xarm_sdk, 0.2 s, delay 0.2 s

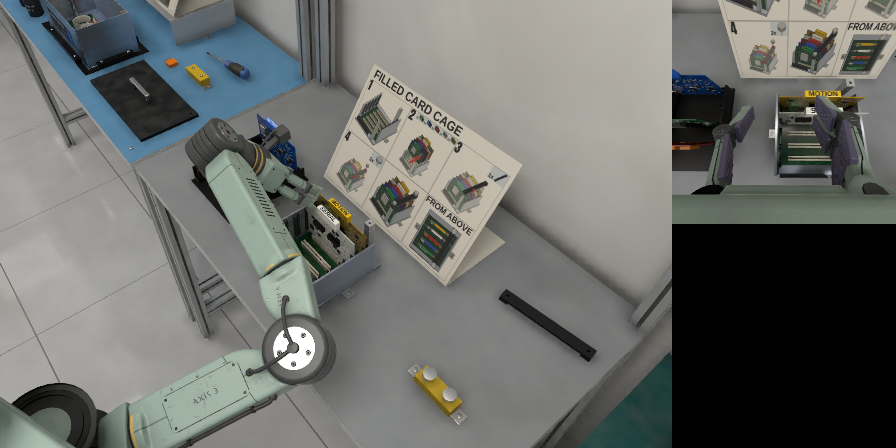R 832 -10 188, 60 -25 -76, -38 -92 0, 75. Base. Camera 174 -461 989, 57 32 -76, 48 -87 0
arm.set_servo_cartesian([831.5, -10.3, 187.8, 179.9, -40.4, -22.4])
arm.set_gripper_position(533)
base.move(0.0, 0.0, 0.0)

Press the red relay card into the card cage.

arm.set_servo_cartesian([852.3, 85.2, 182.1, 180.0, -41.1, -22.5])
base.move(0.1, -0.1, 0.0)
